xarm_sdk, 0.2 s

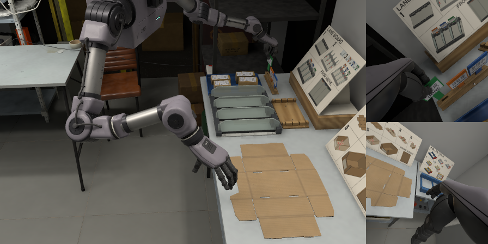R 468 -407 270, 0 0 -100, 100 0 0, 96, tips 15 -12 123, 26 105 124, 5 106 125, -16 106 122, -40 102 103. L 433 721 126, 6 3 -100, -95 -32 -7, 0, tips 15 -42 124, 21 -55 125, 5 -53 125, -11 -51 122, -29 -50 109. Base. Camera 685 -1134 1016, -32 74 -59, 93 38 -2
right.set_servo_cartesian([468.1, -406.9, 270.3, 180.0, 0.0, 90.0])
right.set_gripper_position(850)
right.move_thumb(15.0, -12.0, 123.1)
right.move_index(25.9, 105.4, 124.4)
right.move_middle(5.0, 106.3, 125.3)
right.move_ring(-16.1, 106.2, 121.7)
right.move_little(-39.7, 102.0, 103.2)
left.set_servo_cartesian([433.3, 721.5, 126.5, -176.2, 0.2, -71.3])
left.set_gripper_position(0)
left.move_thumb(15.0, -41.7, 123.7)
left.move_index(21.1, -55.0, 125.3)
left.move_middle(5.0, -52.9, 125.1)
left.move_ring(-11.1, -50.6, 121.8)
left.move_little(-28.7, -50.3, 109.3)
base.move(0.0, 0.0, 0.0)

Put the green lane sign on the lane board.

right.set_servo_cartesian([467.6, -406.4, 269.7, 180.0, 0.0, 90.0])
left.set_servo_cartesian([427.5, 718.8, 161.5, -176.3, -0.1, -71.3])
left.move_thumb(22.0, -81.7, 98.7)
left.move_index(19.1, -30.8, 112.2)
left.move_middle(5.0, -40.3, 118.3)
left.move_ring(-10.1, -43.5, 118.5)
left.move_little(-29.0, -50.1, 109.3)
